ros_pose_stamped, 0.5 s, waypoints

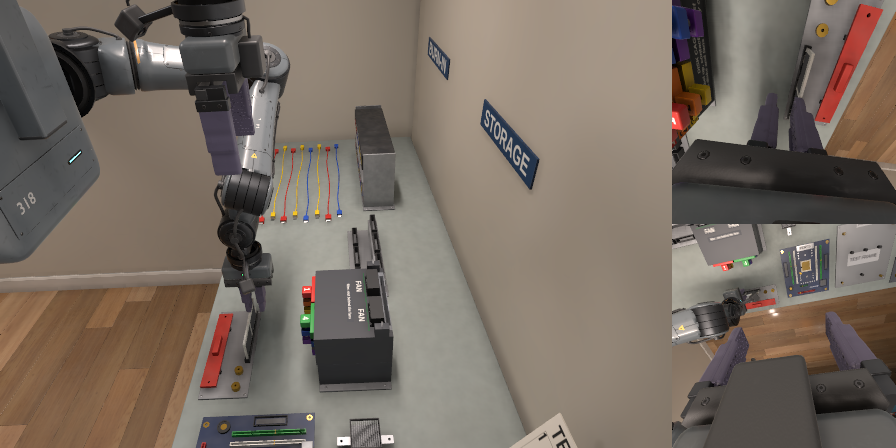R 381 -88 597, 0 0 -100, 0 -100 0, 94. L 309 108 133, 0 0 -100, -100 0 0, 18. Base. Camera 499 -557 806, -1 82 -58, 100 -2 -4
right_pose: {position: {x: 0.3814, y: -0.0884, z: 0.5971}, orientation: {x: -1.000, y: 0.000, z: 0.000, w: 0.000}}
right_gripper: {position: 0.0940}
left_pose: {position: {x: 0.3091, y: 0.1083, z: 0.1330}, orientation: {x: -0.708, y: 0.706, z: 0.000, w: 0.001}}
left_gripper: {position: 0.0180}
base: {forward: 0.0000, left: 0.0000, turn_left: 0.000}

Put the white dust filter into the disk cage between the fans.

right_pose: {position: {x: 0.3817, y: -0.0887, z: 0.5971}, orientation: {x: -1.000, y: 0.000, z: 0.000, w: 0.000}}
left_pose: {position: {x: 0.2791, y: 0.1252, z: 0.0895}, orientation: {x: -0.707, y: 0.707, z: 0.001, w: 0.000}}
base: {forward: 0.0001, left: 0.0000, turn_left: 0.000}
